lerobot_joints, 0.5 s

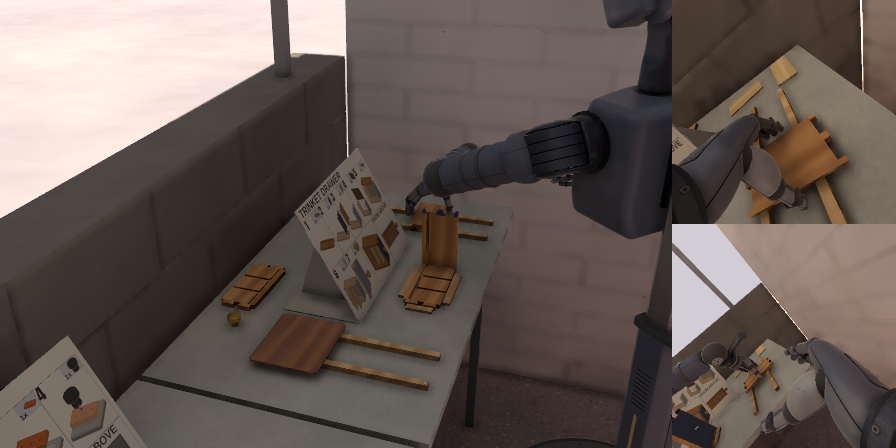R joints -15 41 -5 111 111 -27 5, 457 -185 141, 15 96 -22, 99 -15 3, 96, tips 15 -12 123, 21 106 124, 3 106 125, -13 106 122, -28 103 103. L joints 62 15 -80 65 26 -83 103, 661 126 34, 5 -5 -100, -70 -72 0, 96, tips 15 12 123, 21 -106 124, 4 -106 125, -12 -107 121, -28 -104 102. Torso joints 777. Base. Camera -948 1167 946, 81 -37 -45, -43 -90 -3
{"right_j1.pos": -15.0, "right_j2.pos": 40.9, "right_j3.pos": -4.8, "right_j4.pos": 111.1, "right_j5.pos": 111.0, "right_j6.pos": -27.2, "right_j7.pos": 4.9, "right_grip.pos": 100, "right_thumb_x.pos": 14.9, "right_thumb_y.pos": -12.0, "right_thumb_z.pos": 122.7, "right_index_x.pos": 20.9, "right_index_y.pos": 106.1, "right_index_z.pos": 124.0, "right_middle_x.pos": 3.5, "right_middle_y.pos": 105.7, "right_middle_z.pos": 124.8, "right_ring_x.pos": -13.1, "right_ring_y.pos": 106.5, "right_ring_z.pos": 122.2, "right_little_x.pos": -27.7, "right_little_y.pos": 103.2, "right_little_z.pos": 102.9, "left_j1.pos": 61.6, "left_j2.pos": 14.9, "left_j3.pos": -80.0, "left_j4.pos": 65.0, "left_j5.pos": 26.4, "left_j6.pos": -82.8, "left_j7.pos": 102.7, "left_grip.pos": 100, "left_thumb_x.pos": 15.2, "left_thumb_y.pos": 12.1, "left_thumb_z.pos": 122.6, "left_index_x.pos": 21.2, "left_index_y.pos": -105.7, "left_index_z.pos": 123.8, "left_middle_x.pos": 3.9, "left_middle_y.pos": -106.3, "left_middle_z.pos": 125.4, "left_ring_x.pos": -12.1, "left_ring_y.pos": -106.6, "left_ring_z.pos": 121.3, "left_little_x.pos": -27.9, "left_little_y.pos": -104.3, "left_little_z.pos": 102.2, "t1.pos": 777.2, "forward.pos": 0.0, "left.pos": 0.0, "turn_left.pos": 0.0}

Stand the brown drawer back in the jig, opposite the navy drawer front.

{"right_j1.pos": -15.0, "right_j2.pos": 40.9, "right_j3.pos": -4.8, "right_j4.pos": 111.1, "right_j5.pos": 111.1, "right_j6.pos": -27.2, "right_j7.pos": 4.8, "right_grip.pos": 100, "right_thumb_x.pos": 14.9, "right_thumb_y.pos": -13.0, "right_thumb_z.pos": 123.1, "right_index_x.pos": 21.0, "right_index_y.pos": 106.3, "right_index_z.pos": 123.4, "right_middle_x.pos": 3.5, "right_middle_y.pos": 105.8, "right_middle_z.pos": 124.7, "right_ring_x.pos": -13.0, "right_ring_y.pos": 106.6, "right_ring_z.pos": 122.1, "right_little_x.pos": -28.0, "right_little_y.pos": 104.7, "right_little_z.pos": 102.5, "left_j1.pos": 61.1, "left_j2.pos": 14.3, "left_j3.pos": -80.1, "left_j4.pos": 63.7, "left_j5.pos": 25.9, "left_j6.pos": -81.8, "left_j7.pos": 102.8, "left_grip.pos": 98, "left_thumb_x.pos": 15.2, "left_thumb_y.pos": 2.1, "left_thumb_z.pos": 124.7, "left_index_x.pos": 21.2, "left_index_y.pos": -97.7, "left_index_z.pos": 125.8, "left_middle_x.pos": 3.9, "left_middle_y.pos": -102.3, "left_middle_z.pos": 125.4, "left_ring_x.pos": -12.1, "left_ring_y.pos": -101.6, "left_ring_z.pos": 121.3, "left_little_x.pos": -27.9, "left_little_y.pos": -101.3, "left_little_z.pos": 104.2, "t1.pos": 777.2, "forward.pos": 0.0, "left.pos": 0.0, "turn_left.pos": 0.0}
